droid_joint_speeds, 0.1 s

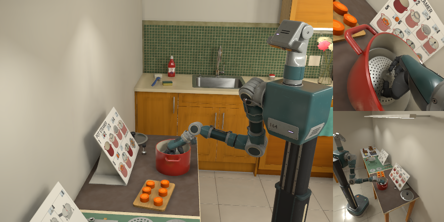R joints -25 5 68 104 41 -59 -29, 163 -571 42, 3 -10 -99, 80 -60 8, 19, tips 18 22 107, 18 69 109, 6 45 63, -10 43 56, -22 42 51. Torso joints 874. Base. Camera 1199 650 912, -59 -73 -34, -78 62 2

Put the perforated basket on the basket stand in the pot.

[0.00, 0.00, 0.00, 0.00, 0.00, 0.00, 0.00, 0.76, 0.000, 0.000, 0.000, 0.000, 0.000, 0.000, 0.000, 0.000, 0.000, 0.000, 0.000, 0.000, 0.000, 0.000, 0.000, 0.000, 0.000, 0.000, 0.00]
